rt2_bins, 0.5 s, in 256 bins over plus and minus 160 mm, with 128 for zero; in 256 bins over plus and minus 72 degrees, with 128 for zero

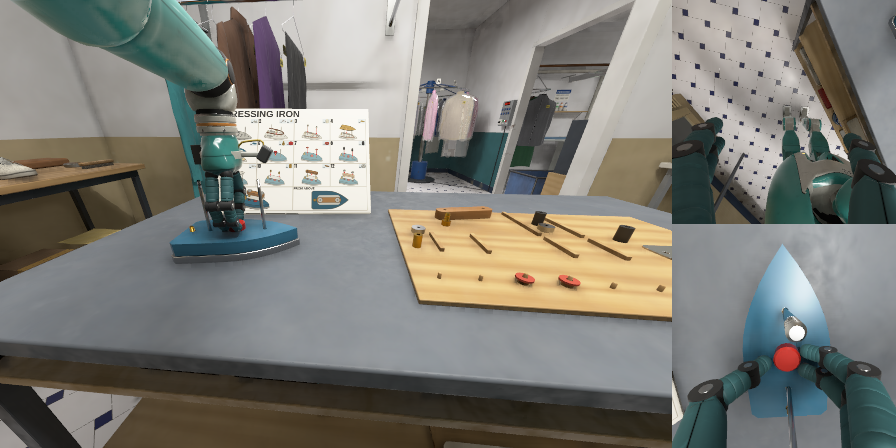R 556 -261 57, -2 1 -100, -68 73 2, 29, tips 0 -22 144, 12 25 146, -12 23 146. L 338 155 308, 0 0 -100, 0 -100 0, 126, tips 0 75 145, 12 -74 147, -12 -74 147. Base. Head -52 23. Camera 165 -73 212, 57 -72 -39, -78 -62 0

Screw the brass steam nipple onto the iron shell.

0 127 127 141 128 128 128 196 128 127 129 128 124 129 128 126 129 128 128 128 128 128 128 0 128 128 128 128 128 128 128 128 128 128 128 128 128 128
